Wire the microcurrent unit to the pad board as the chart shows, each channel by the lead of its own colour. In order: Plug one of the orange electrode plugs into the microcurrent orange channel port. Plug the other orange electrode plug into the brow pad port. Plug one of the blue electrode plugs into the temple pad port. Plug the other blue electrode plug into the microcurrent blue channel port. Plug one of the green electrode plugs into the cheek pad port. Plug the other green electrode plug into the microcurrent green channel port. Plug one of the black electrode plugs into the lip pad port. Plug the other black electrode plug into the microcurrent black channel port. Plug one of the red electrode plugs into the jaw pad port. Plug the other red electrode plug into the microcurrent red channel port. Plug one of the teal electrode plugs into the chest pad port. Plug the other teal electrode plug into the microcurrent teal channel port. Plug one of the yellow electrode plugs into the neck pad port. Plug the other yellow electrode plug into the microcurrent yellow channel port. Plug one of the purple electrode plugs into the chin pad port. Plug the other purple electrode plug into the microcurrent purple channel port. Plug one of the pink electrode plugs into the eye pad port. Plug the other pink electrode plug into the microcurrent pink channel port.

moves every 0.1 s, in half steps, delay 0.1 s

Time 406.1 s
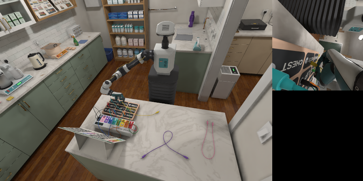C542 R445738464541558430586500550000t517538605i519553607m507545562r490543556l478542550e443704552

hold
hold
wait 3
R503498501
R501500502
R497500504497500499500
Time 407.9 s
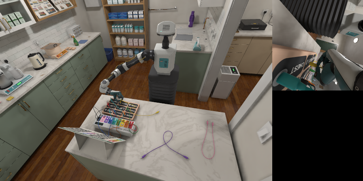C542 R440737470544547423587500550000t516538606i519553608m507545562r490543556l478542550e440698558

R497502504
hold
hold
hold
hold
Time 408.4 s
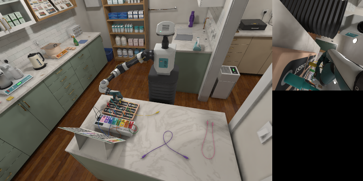C542 R439737471545546423586500550000t517538606i519553608m507545562r490543556l478542550e440698558

R501502502t503515491i503486490
R501508502t503517490i504484489
R501512502
R501516502
R501516502i504483488
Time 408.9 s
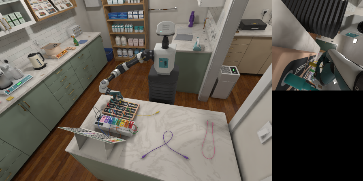C542 R440737470545546423586501551000t516538606i519554608m507545562r490543556l478542550e440699558

hold
R499518503
R498516501
hold
hold
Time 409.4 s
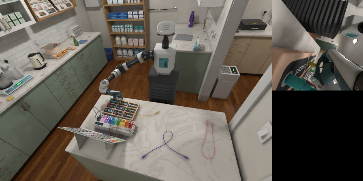C542 R440737471545546423586501551000t516538606i519554608m507545562r490543556l478542550e440699557

hold
R499514503
R501512502
R502510504
R504512503
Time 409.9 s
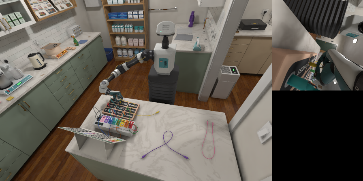C542 R439738471545546423586501550000t516538606i519553608m507545562r490543556l478542550e440699558

R504512500
R504514498
R501514497
R499514498
R500516500
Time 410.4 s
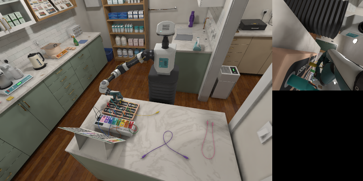C542 R439738471545546423586501551000t516538606i519554608m507545562r490543556l478542550e440700557

R501516502
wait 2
R502502499
R500506500t503512493i503489492m500499503r500499502l500499501
Rt502502498i501499497m500498507r500499504l501499503
R503504501t501495501i499507499r500496507l501498508
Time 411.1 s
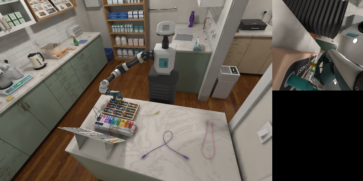C542 R439738470545546423586500551000t517538606i519554608m507544564r490543557l478541551e440699557

R504502503t501493502i499508500r500498507l501498505
R502500504t501493502i499508501m500500502r500499505l500499502
Rt501494501i499503501m500500502r500501503l500500502
Rt500499499m499501505r500500502l500500502
Ri500499500
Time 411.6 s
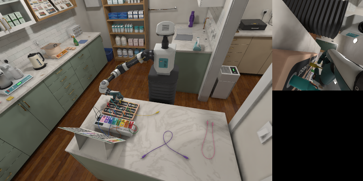C542 R439739471544546423586500550007t518531607i518563608m507543572r490540566l478539558e440699558

Rt500502500m500500502l500500501
Rt500501500m500500501
R498488508
R491472521
R484450536502502499500
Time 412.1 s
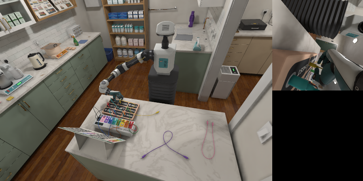C542 R438736473544547423586500550005t518532606i518562608m506543574r490540566l478539559e439697559

R481430545506502499500
R492424534517504498500
R510430510528506496500
R526442490537512496500
R529452482540514494500
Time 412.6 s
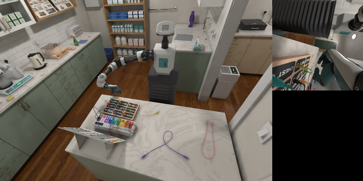C542 R438721477541560431589489544005t518532606i518562608m506543574r490540566l478539559e433680565

R527458483540516494500
R525466486538518495500
R523472487537520498500
R520474487537522498500
R519478485537524496500
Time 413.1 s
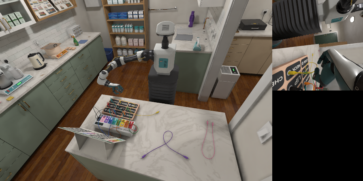C542 R442716475534577446594477526005t518532606i518562608m506543574r490540566l478539559e433679564

R518480483534526495500
R517484481534528495500
R514484481532530496500
R513488482527528494500
R508488486519520497500
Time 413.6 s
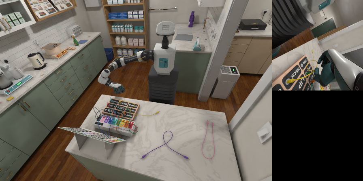C542 R445713471527588462595470497005t518532606i518562608m506543574r490540566l478539559e433681561

R507492492512512498500
hold
R504498498
hold
hold
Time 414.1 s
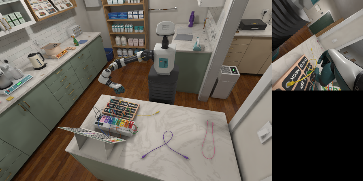C542 R446712470526590465595469490005t518532606i518562608m506543574r490540566l478539559e434683560

B500501500
B500507500
B500519500
B500533500
B500545500
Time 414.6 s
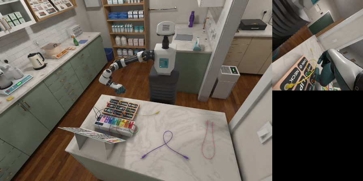C542 R454713468526590465595469490005t518532606i518562608m506543574r490540566l478539559e440683558

B500555499
R504496500500502500500 B500563499
B500566499
R498498501 B500566500
B500562500
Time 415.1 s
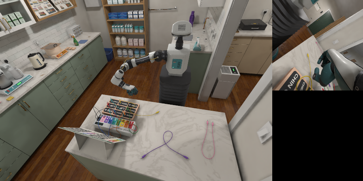C542 R486712459525590465594469489005t518532606i518562608m506543574r490540566l478539559e470682551

B500557500
B500547500
B500535500
B500522500
hold
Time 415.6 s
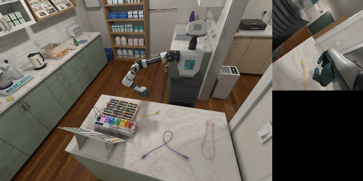C542 R504712454525590465595469489005t518532606i518562608m506543574r490540566l478539559e491682545

hold
hold
hold
hold
hold
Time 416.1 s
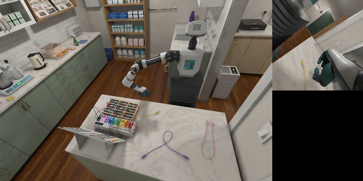C542 R503712454526590465594469489005t518532606i518562608m506543574r490540566l478539559e492682545

hold
hold
hold
R507510492504504503500
R513524482510510506500
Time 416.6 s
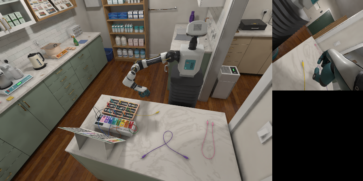C542 R504713454525590465595469488005t518532606i518562608m506543574r490540566l478539559e492683545

R520540466515520510500
R524548457518526513500
R528548452518530513500
R528544452518534513500
R528538455516536512500
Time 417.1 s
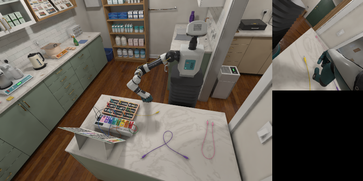C542 R508724445511596475592481465005t518532606i518562608m506543574r490540566l478539559e498699537

R530534459512538509500
R531530465510536506500
R529528470511538503500
R529526475512538500500
R528526480512538500500
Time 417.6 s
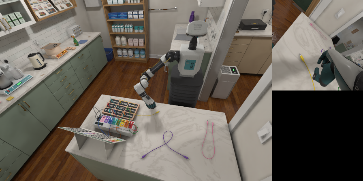C542 R514732437500599484577490437005t518532606i518562608m506543574r490540566l478539559e510715530

R529528486512536500500
R528532493512536498500
R530534500512536498500
R527534503514536497500
R524528507512530498500
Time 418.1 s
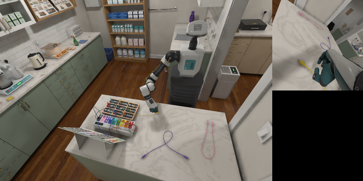C542 R521741435499600495555496416005t518532606i518562608m506543574r490540566l478539559e523726527

R517520506510522497500
R511512508506514499500
R506508503
R505502502502502499500
hold
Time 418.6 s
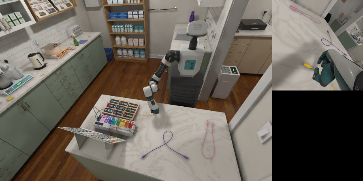C542 R523744437500600500545500411005t518532606i518562608m506543574r490540566l478539559e528730527

hold
hold
R510512506501496502500
R519526510499492503500
R519538510501492502500
R512534505
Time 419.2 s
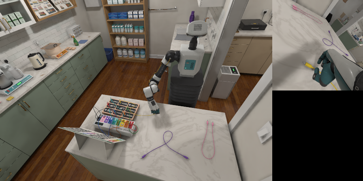C542 R525748438500600500548500412005t518532606i518562608m506543574r490540566l478539559e531731528

R503524501500498500500
hold
hold
R503496501
hold
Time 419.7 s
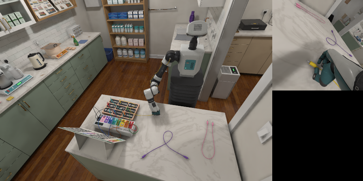C542 R525752438500600500549500413005t518532606i518562608m506543574r490540566l478539559e532732529

R503498501
R504504500
R504508500
R504510500
R503510501
R501510502
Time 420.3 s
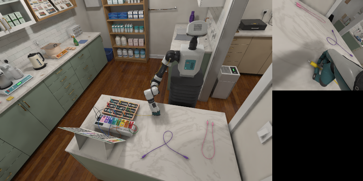C542 R526754438500600500549500413005t518532606i518562608m506543574r490540566l478539559e534733529

R501512502
R503496501
hold
hold
hold
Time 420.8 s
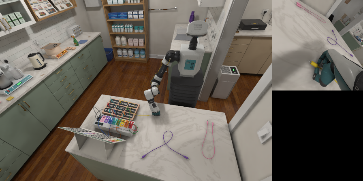C542 R526754438500600500549500413005t518532606i518562608m506543574r490540566l478539559e534733529

hold
hold
R501498502t500504500i501495500
hold
Ri501495500
Rt500502500i500495500
